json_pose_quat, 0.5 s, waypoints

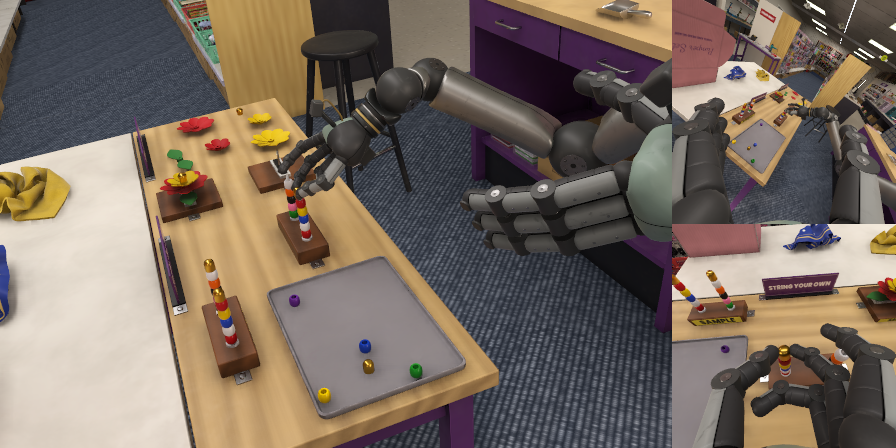R 779 -334 138, 77 29 -57, 38 -93 3, 11, tips 0 -15 145, 23 49 147, 0 14 148, -23 -22 98. L 475 172 433, 70 -70 -15, -60 -69 41, 126, tips 0 76 145, 23 -74 147, 0 -74 147, -23 -74 147. Base. Camera 571 630 668, 14 -84 -53, -99 -8 -12
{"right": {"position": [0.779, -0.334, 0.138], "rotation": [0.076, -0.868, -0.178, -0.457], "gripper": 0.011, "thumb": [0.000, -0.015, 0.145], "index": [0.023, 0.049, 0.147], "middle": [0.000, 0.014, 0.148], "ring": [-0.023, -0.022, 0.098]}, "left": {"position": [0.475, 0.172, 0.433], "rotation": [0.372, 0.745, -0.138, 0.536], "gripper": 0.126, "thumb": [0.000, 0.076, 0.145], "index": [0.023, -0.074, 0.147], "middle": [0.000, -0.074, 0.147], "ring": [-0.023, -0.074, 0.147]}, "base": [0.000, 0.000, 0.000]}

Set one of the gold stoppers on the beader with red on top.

{"right": {"position": [0.778, -0.333, 0.133], "gripper": 0.017, "thumb": [0.000, -0.019, 0.145], "middle": [0.000, 0.017, 0.148]}, "base": [0.000, 0.000, 0.001]}
